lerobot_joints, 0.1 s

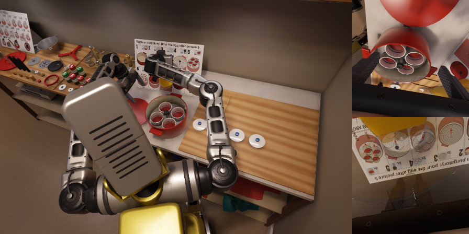R joints 97 10 -92 61 -143 77 -101, 712 -116 289, 81 -33 -47, 38 93 0, 22. L joints 99 5 -102 28 126 -93 -91, 585 63 199, -16 -34 -93, 91 -42 0, 110. Torso joints 378. Base. Camera -163 -129 964, 59 2 -81, -12 -99 -12
{"right_j1.pos": 97.5, "right_j2.pos": 10.2, "right_j3.pos": -91.7, "right_j4.pos": 60.6, "right_j5.pos": -143.4, "right_j6.pos": 76.6, "right_j7.pos": -101.4, "right_grip.pos": 20, "left_j1.pos": 99.0, "left_j2.pos": 4.7, "left_j3.pos": -101.6, "left_j4.pos": 28.0, "left_j5.pos": 125.7, "left_j6.pos": -93.4, "left_j7.pos": -91.2, "left_grip.pos": 100, "t1.pos": 377.6, "forward.pos": 0.0, "left.pos": 0.0, "turn_left.pos": 0.0}

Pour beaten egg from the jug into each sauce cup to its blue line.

{"right_j1.pos": 98.1, "right_j2.pos": 11.4, "right_j3.pos": -92.6, "right_j4.pos": 64.9, "right_j5.pos": -146.1, "right_j6.pos": 78.1, "right_j7.pos": -98.1, "right_grip.pos": 0, "left_j1.pos": 99.0, "left_j2.pos": 4.8, "left_j3.pos": -101.6, "left_j4.pos": 28.3, "left_j5.pos": 125.7, "left_j6.pos": -93.3, "left_j7.pos": -91.0, "left_grip.pos": 100, "t1.pos": 377.8, "forward.pos": 0.0, "left.pos": 0.0, "turn_left.pos": 0.0}
